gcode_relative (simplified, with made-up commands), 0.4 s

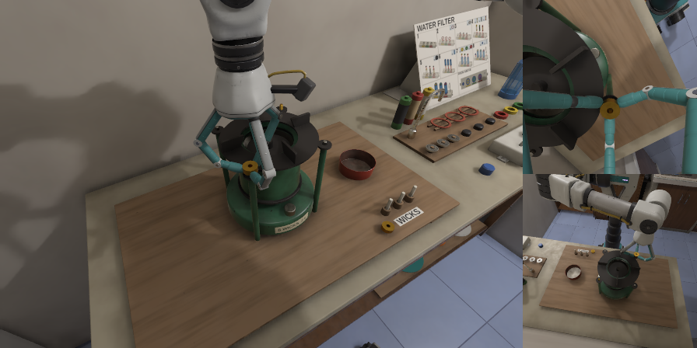R 480 146 1002, 0 1 -100, -43 90 1, 21, tips 0 -17 167, 15 9 167, -15 8 167. Camera 182 271 1322, 65 -32 -69, -48 -88 -5

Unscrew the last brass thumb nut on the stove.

G91 G1 X0.1 Y0.0 Z0.0 A-0.2 B-0.3 C46.6 S6.3
M100 (thumb) 0.0 1.7 -0.6
M100 (index) -1.1 -0.8 -0.9
M100 (middle) 2.0 -1.3 -0.4
